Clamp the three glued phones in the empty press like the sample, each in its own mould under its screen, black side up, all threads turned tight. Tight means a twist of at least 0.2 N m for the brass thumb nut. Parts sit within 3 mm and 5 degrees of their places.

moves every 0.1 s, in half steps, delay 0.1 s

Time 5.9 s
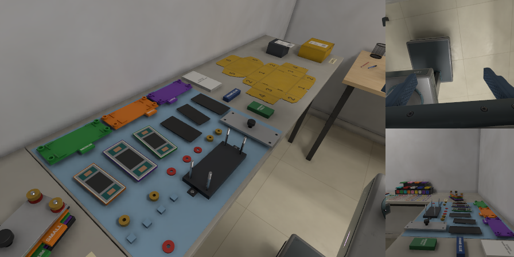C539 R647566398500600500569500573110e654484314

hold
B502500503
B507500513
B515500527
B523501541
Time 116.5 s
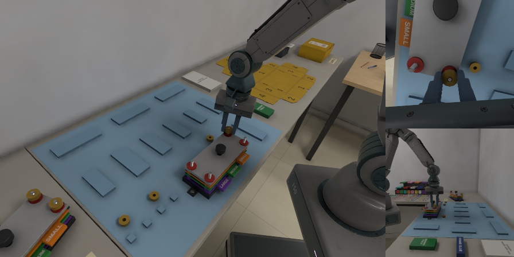C539 R538615393500600500410500543023e582491353

R500500500500628500500
R500500500500628500500
R500500500500626500500
R500500500500626500500
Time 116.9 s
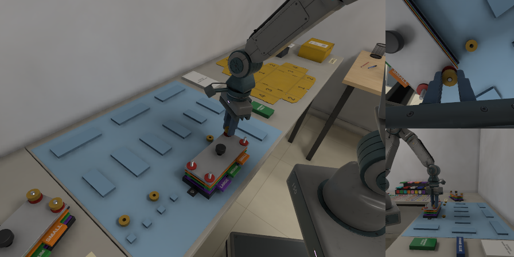C539 R538615393500600500478500597023e579491350

R500500500500626500500
R500500500500628500500
R500500500500628500500
R500500500500626500500
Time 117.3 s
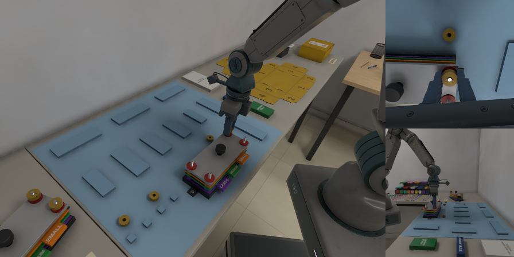C539 R538615392500600500571500571023e575492345

R500500500500626500500
R500500500500628500500
R500500500500628500500
R500500500500626500500
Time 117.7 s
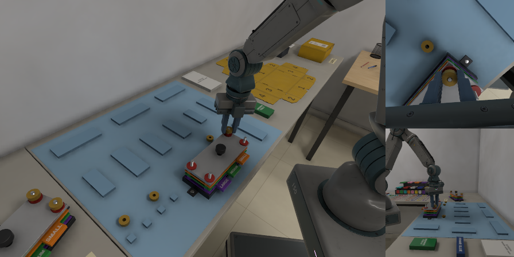C539 R538615392500600500599500489023e571493341

R501500502500626500500
R501500502500628500500
R501500502500628500500
R501500502500626500500e463520460
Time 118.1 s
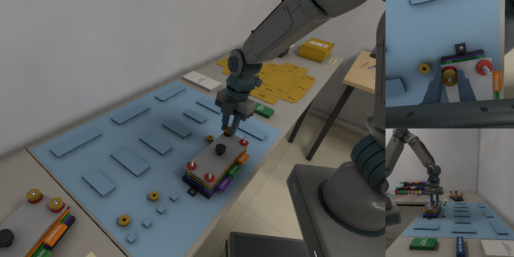C539 R538615392500600500553500415023e566496335

R500500500500626500500
R500500500500628500500
R500500500500628500500
R501500502500626500500
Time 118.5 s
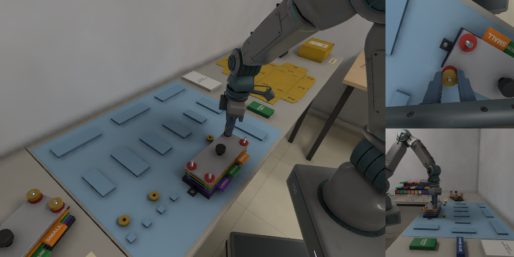C539 R538615392500600500478499402023e559499328

R501500502500626500500
R501500502502618499500
R501500502502578499500
hold
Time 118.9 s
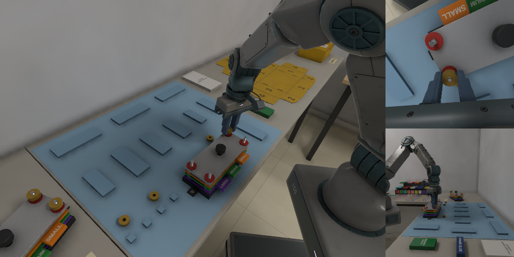C539 R537615392500600500411499454023e550507320

hold
R501500502500500500500
R500500500500492500511
R500500500500450500500
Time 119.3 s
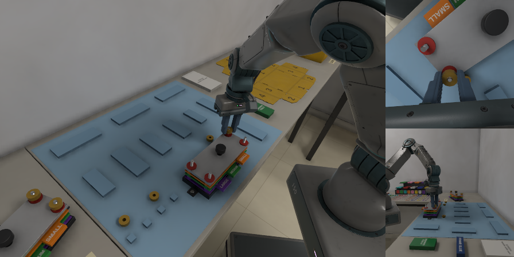C539 R537615392500600500406499467023e549509319

R502500499500404500500
R503500500500380500500
R500500500500374500500
R500500500500372500500
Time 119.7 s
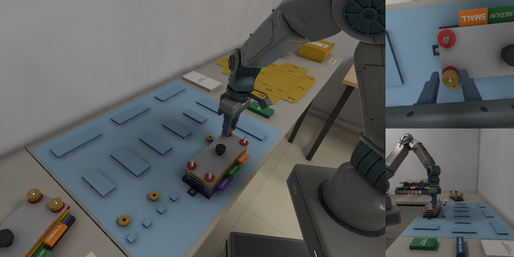C539 R538615392500600500445500416034e555503324

R500498500500372500500
R502498499500374500500
R500498500500374500500
R500500500500374500500
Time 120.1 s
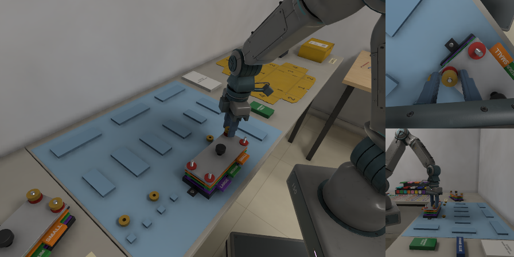C539 R538615392500600500542500409034e566496334

R500500500500374500500
R500500500500374500500
R500500500500372500500
R500500500500372500500
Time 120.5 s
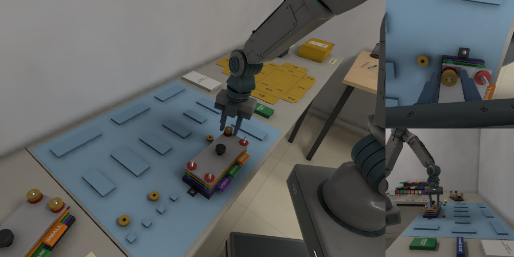C539 R538615392500600500594500466034e570494339

R500500500500374500500
R500500500500374500500
R500500500500374500500
R500500500500374500500
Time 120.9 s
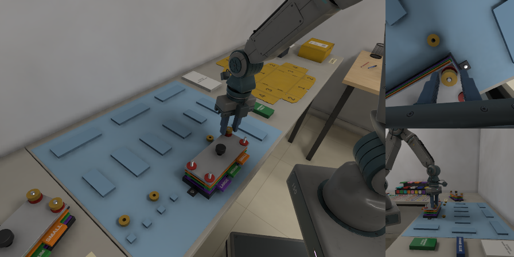C539 R538615392499600500585500552034e575492345

R500498500500374500500
R498498501502372499500
R500500500502372499500
R500502500500374500500
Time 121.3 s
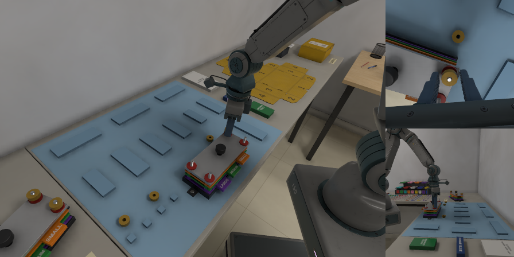C539 R538615393500600500501500600034e579491350

R500500500500374500500
R500500500500374500500
R499500498500372500500
R500500500500372500500e508498509
